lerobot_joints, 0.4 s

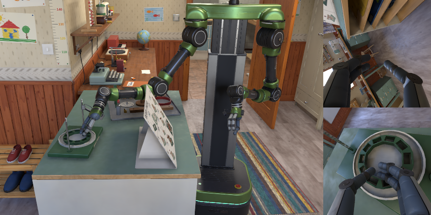R joints 55 36 61 57 -62 72, 593 -783 57, 49 -43 -76, -83 -50 -25, 3, tips 0 -12 145, 12 11 146, -12 6 145. L joints -51 -20 129 -21 -103 16, 382 11 23, 79 -19 -59, -44 49 -75, 30, tips 0 24 145, 12 -23 146, -12 -23 146. Torso joints 551. Base. Camera 1895 -241 790, -91 -10 -39, -11 99 2
{"right_j1.pos": 54.8, "right_j2.pos": 36.1, "right_j3.pos": 61.3, "right_j4.pos": 56.5, "right_j5.pos": -61.7, "right_j6.pos": 71.7, "right_grip.pos": 3, "right_thumb_x.pos": 0.0, "right_thumb_y.pos": -12.1, "right_thumb_z.pos": 145.4, "right_index_x.pos": 11.5, "right_index_y.pos": 10.7, "right_index_z.pos": 146.3, "right_middle_x.pos": -11.5, "right_middle_y.pos": 6.1, "right_middle_z.pos": 144.6, "left_j1.pos": -50.5, "left_j2.pos": -19.8, "left_j3.pos": 129.1, "left_j4.pos": -20.9, "left_j5.pos": -103.4, "left_j6.pos": 16.3, "left_grip.pos": 24, "left_thumb_x.pos": 0.0, "left_thumb_y.pos": 24.1, "left_thumb_z.pos": 145.3, "left_index_x.pos": 11.5, "left_index_y.pos": -22.9, "left_index_z.pos": 146.1, "left_middle_x.pos": -11.5, "left_middle_y.pos": -22.9, "left_middle_z.pos": 146.1, "t1.pos": 550.7, "forward.pos": 0.0, "left.pos": 0.0, "turn_left.pos": 0.0}

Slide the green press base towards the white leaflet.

{"right_j1.pos": 55.0, "right_j2.pos": 28.8, "right_j3.pos": 72.4, "right_j4.pos": 55.7, "right_j5.pos": -63.3, "right_j6.pos": 74.1, "right_grip.pos": 7, "right_thumb_x.pos": 0.0, "right_thumb_y.pos": -12.4, "right_thumb_z.pos": 145.5, "right_index_x.pos": 11.5, "right_index_y.pos": 10.5, "right_index_z.pos": 146.3, "right_middle_x.pos": -11.5, "right_middle_y.pos": 16.0, "right_middle_z.pos": 148.0, "left_j1.pos": -50.6, "left_j2.pos": -20.5, "left_j3.pos": 129.8, "left_j4.pos": -20.9, "left_j5.pos": -103.1, "left_j6.pos": 16.4, "left_grip.pos": 24, "left_thumb_x.pos": 0.0, "left_thumb_y.pos": 24.5, "left_thumb_z.pos": 145.1, "left_index_x.pos": 11.5, "left_index_y.pos": -23.2, "left_index_z.pos": 146.2, "left_middle_x.pos": -11.5, "left_middle_y.pos": -23.2, "left_middle_z.pos": 146.2, "t1.pos": 550.1, "forward.pos": 0.9, "left.pos": -1.0, "turn_left.pos": 0.0}
